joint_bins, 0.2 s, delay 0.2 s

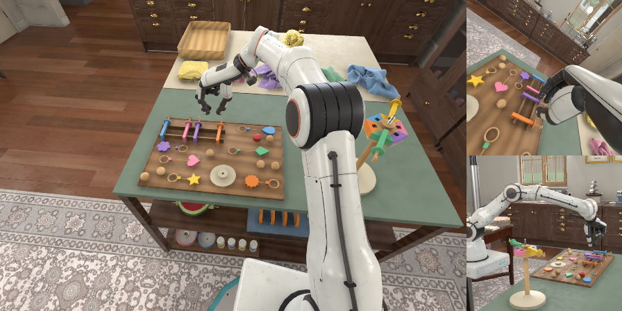R joints -22 45 62 23 81 -112, 646 413 937, -6 11 -99, -10 99 11, 20, tips 22 46 176, 34 87 178, 9 87 178, -14 57 94, -30 55 85. Torso joints 449. Base. Camera 15 176 1513, 60 15 -79, 25 -97 0

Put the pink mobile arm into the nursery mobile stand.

120 139 119 133 118 132 37 128 128 128 128 128 128 128 128 128 128 128 128 128 128 128 128 128 128 128
